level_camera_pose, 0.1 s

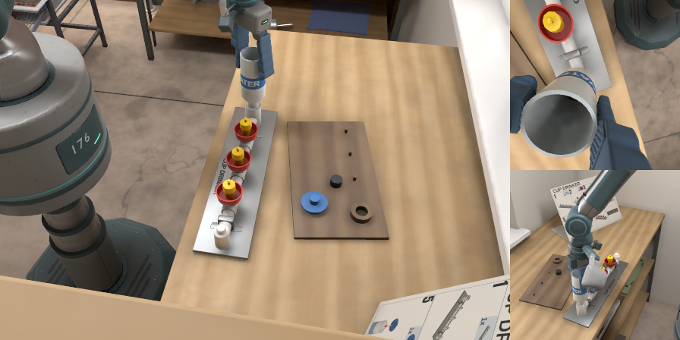R -25 621 869, -1 100 0, -70 -1 71, 59. Base. Camera 795, 0 75 66, 100 0 0
R494655467499600500430499571059 B500500500

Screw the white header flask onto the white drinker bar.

R497655469501600501473499596050
